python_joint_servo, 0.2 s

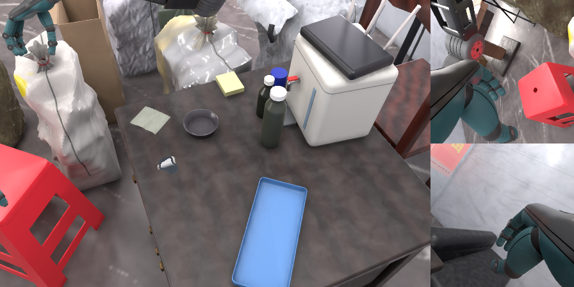R joints 39 38 -23 78 79 -35 -34, 740 -277 326, 54 31 -78, 67 40 62, 24, tips 15 28 124, 21 66 125, 4 67 125, -12 67 122. L joints 59 10 -75 120 52 -70 -21, 307 -178 304, 41 -17 -90, 40 92 1, 56, tips 15 -11 125, 21 -83 125, 4 -83 125, -12 -84 122. Torso joints 206. Base. Camera 1170 -43 879, -58 23 -79, 37 93 0
right.servo_j([0.688, 0.657, -0.409, 1.363, 1.383, -0.616, -0.601])
right.gripper.move(0.024)
right.move_thumb(0.015, 0.028, 0.124)
right.move_index(0.021, 0.066, 0.125)
right.move_middle(0.004, 0.067, 0.125)
right.move_ring(-0.012, 0.067, 0.122)
left.servo_j([1.023, 0.173, -1.313, 2.102, 0.913, -1.222, -0.367])
left.gripper.move(0.056)
left.move_thumb(0.015, -0.011, 0.125)
left.move_index(0.021, -0.083, 0.125)
left.move_middle(0.004, -0.083, 0.125)
left.move_ring(-0.012, -0.084, 0.122)
torso.move(0.206)
base.move(0.000, 0.000, 0.000)

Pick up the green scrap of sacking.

right.servo_j([0.688, 0.656, -0.410, 1.364, 1.381, -0.616, -0.598])
right.move_index(0.021, 0.066, 0.126)
right.move_middle(0.004, 0.066, 0.125)
left.servo_j([1.022, 0.176, -1.312, 2.103, 0.914, -1.221, -0.367])
left.gripper.move(0.057)
left.move_ring(-0.013, -0.083, 0.122)
base.move(0.000, 0.000, 0.003)
